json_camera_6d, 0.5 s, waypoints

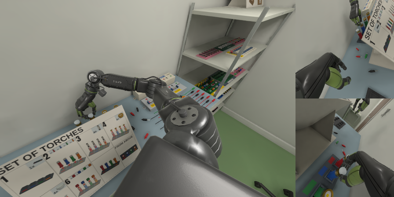R -318 90 597, 1 72 69, -77 44 -46, 19, tips 15 30 124, 24 65 125, 6 63 125, -10 43 56, -22 42 51. L -558 262 288, 0 72 70, -2 70 -72, 13, tips 15 -27 124, 15 -66 125, 7 -44 74, -10 -40 66, -21 -39 60. Base. Head -59 44. Camera 622, 0 -72 -70
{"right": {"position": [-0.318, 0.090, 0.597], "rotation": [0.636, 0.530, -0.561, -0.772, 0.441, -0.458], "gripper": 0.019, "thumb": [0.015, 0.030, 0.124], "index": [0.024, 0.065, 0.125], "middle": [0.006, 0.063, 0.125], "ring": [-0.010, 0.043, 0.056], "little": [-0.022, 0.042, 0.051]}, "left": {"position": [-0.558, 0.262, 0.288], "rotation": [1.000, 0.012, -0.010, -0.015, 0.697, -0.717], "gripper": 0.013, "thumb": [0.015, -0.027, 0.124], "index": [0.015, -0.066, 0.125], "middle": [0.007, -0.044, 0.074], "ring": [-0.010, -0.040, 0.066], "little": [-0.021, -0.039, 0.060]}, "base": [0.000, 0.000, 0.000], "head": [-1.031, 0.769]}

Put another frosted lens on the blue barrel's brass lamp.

{"right": {"position": [-0.318, 0.095, 0.601], "rotation": [0.636, 0.530, -0.561, -0.772, 0.442, -0.458], "gripper": 0.004, "thumb": [0.016, 0.036, 0.122], "index": [0.023, 0.059, 0.123], "middle": [0.006, 0.062, 0.124], "ring": [-0.010, 0.043, 0.056], "little": [-0.022, 0.042, 0.051]}, "left": {"position": [-0.558, 0.262, 0.288], "rotation": [1.000, 0.012, -0.010, -0.015, 0.697, -0.717], "gripper": 0.012, "thumb": [0.016, -0.027, 0.124], "index": [0.015, -0.066, 0.125], "middle": [0.007, -0.044, 0.074], "ring": [-0.010, -0.040, 0.066], "little": [-0.021, -0.039, 0.060]}, "base": [0.000, 0.000, 0.000], "head": [-1.029, 0.769]}
